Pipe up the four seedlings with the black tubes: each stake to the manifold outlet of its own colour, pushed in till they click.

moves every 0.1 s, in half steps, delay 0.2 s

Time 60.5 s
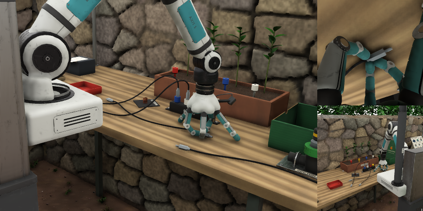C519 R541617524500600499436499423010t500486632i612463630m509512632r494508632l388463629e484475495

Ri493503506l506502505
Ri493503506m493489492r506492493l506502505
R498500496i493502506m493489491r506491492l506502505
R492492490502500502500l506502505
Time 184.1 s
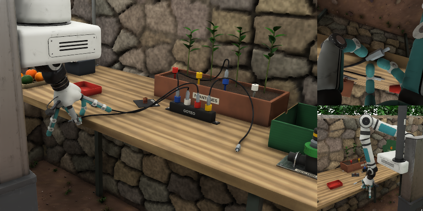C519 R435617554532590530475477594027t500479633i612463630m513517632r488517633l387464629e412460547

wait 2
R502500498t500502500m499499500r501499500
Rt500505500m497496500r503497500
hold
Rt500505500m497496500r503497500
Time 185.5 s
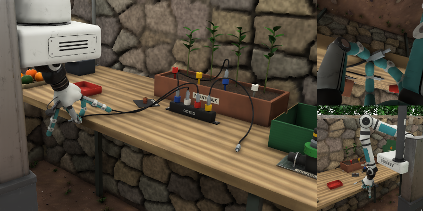C519 R435618554532590531475476594016t500486633i612463630m509512633r489514633l387464629e412461547

hold
Rr504495499
hold
Rr505495499
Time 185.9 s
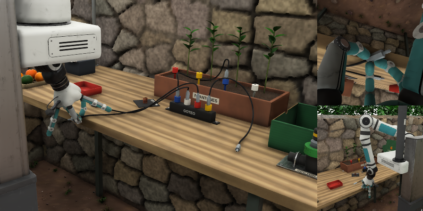C519 R435617554532589531475476594015t500486633i612463630m509512633r489513633l387464629e412460547

R502504492
R502502490
Rr505495499
Rr504495499
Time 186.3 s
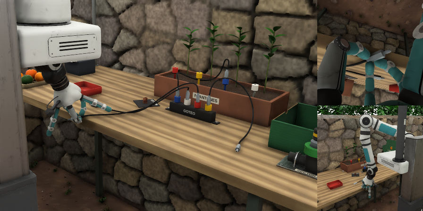C519 R435617554532589531475476594014t500486633i612463630m509513633r491512634l387464629e412460547

Rr504495499
Rr503496500
Rr503496502
R502498498t500503498m499498498r501499499
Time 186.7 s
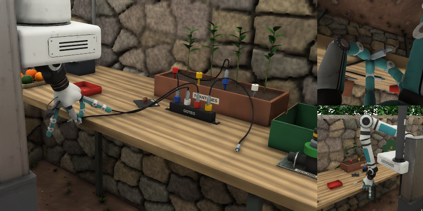C519 R435618553532590530475477594010t500486633i612463630m509513633r495507632l387464629e412460547

Rt500504497i499501501m498496498r501499498l503501503
Rt500505497i498501502r501499497l504501504
Ri496501503m497496498l506502505
Rt500504498i495502504r502498498l506502505
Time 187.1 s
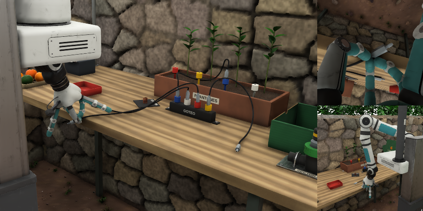C519 R435618553532590530475477594006t500488631i612464630m508511632r496505632l388464630e412460547

Rt500504497i494502505m497497497r502497497l506502505
Rt500505497i494502505m497496497r503496497l506502505
Rt500506496i494502505r503496496l506502504
Ri494502504m496496497l506502504
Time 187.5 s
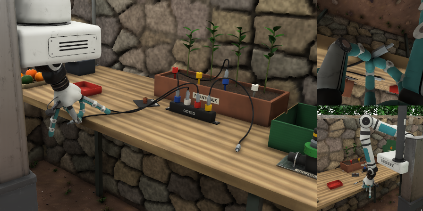C519 R435618553532590530475477594004t500489631i606466635m508510631r496505632l395466636e412460547

Rt500507495i494502504m496495496r504495495
Rr504494495l505502503
Rt500508494i495501503m496494495
R500496500498502500500i496501502l505501503
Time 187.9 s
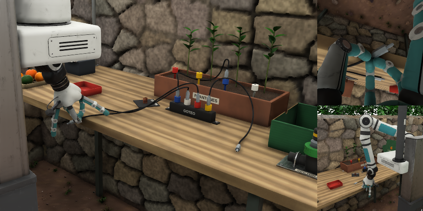C519 R435618553532590530475477594004t500489632i599468640m507510631r496505632l401468640e412460547

R500492500494502502500t500507495i496501502m496495496r504495495l505501502
R502486502490504504500t500506496i496501502m497496497r503495496l504501502
R502482504486508504500t500505496i496502502l503501502
R502482510486510506500i496502502r503496496l503501501
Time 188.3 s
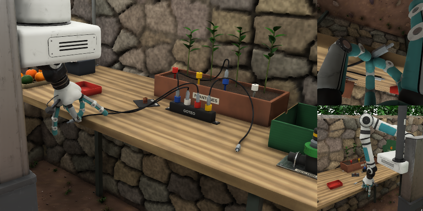C519 R435617554532591528476479595004t500489632i595469642m507510632r497505632l406469643e412459546

R502484512484510508500t500505496i497501502m497496497
R504486514484510508500t500504497i498501501r503496497
R504490516486510508500
R502494518488508510500i499500500m497497498
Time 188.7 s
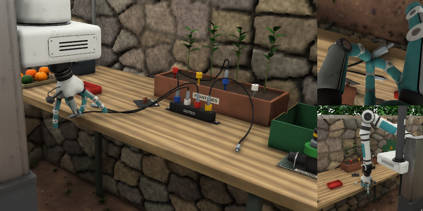C519 R435613556529595514484490598004t500489632i591471645m507510632r497505632l411471645e417452544

R502496516488508510500
R504496516490508508500
R502498516492506508500t500504497m498497498r502497497
R502500516494506510500t500503498i502500499m498498498r502498498l498500500
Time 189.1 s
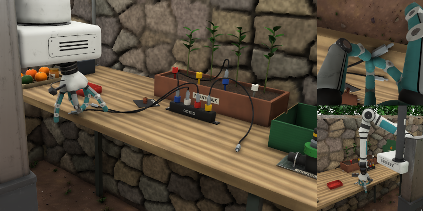C519 R435612560522597503492499600004t500489632i589471645m508510632r497505632l411471645e423450543

R504502516494508512500i503499498r502497498l497499499
R504504518494508512500t500504497i502499499m497497497r502497497
R502508514496506512500t500503498m498497498r502497498l501500500
R502510510500506512500i501500500m498498498r502498498l499500499
